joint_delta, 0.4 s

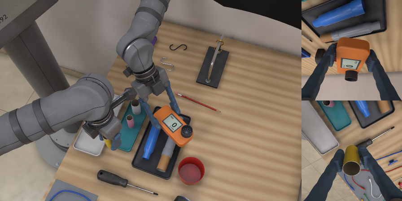R joints 91 29 -87 91 -127 114 -63, 561 -112 198, 0 0 -100, 100 -5 0, 28. L joints 88 29 -99 101 81 -80 91, 625 61 132, 49 -11 -86, 21 98 0, 61. Camera 864 -263 1014, -31 34 -89, 78 62 -4

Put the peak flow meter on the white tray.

R500502500498500500500494 L499439495603490466553491
